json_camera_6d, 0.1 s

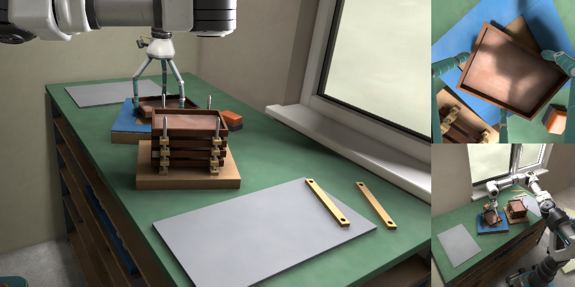R -177 -129 1151, -10 89 44, 88 -13 46, 144, tips 0 -73 200, 70 41 200, -70 42 200. Base. Camera 1290, 8 -89 -44
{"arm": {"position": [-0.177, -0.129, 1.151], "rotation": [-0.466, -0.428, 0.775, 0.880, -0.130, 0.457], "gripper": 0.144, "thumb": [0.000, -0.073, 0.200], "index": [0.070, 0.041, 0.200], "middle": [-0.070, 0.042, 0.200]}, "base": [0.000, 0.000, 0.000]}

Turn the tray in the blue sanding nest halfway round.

{"arm": {"position": [-0.177, -0.128, 1.148], "rotation": [-0.646, -0.384, 0.659, 0.758, -0.221, 0.614], "gripper": 0.128, "thumb": [0.000, -0.069, 0.201], "index": [0.046, 0.035, 0.202], "middle": [-0.046, 0.036, 0.203]}, "base": [0.000, 0.000, 0.000]}
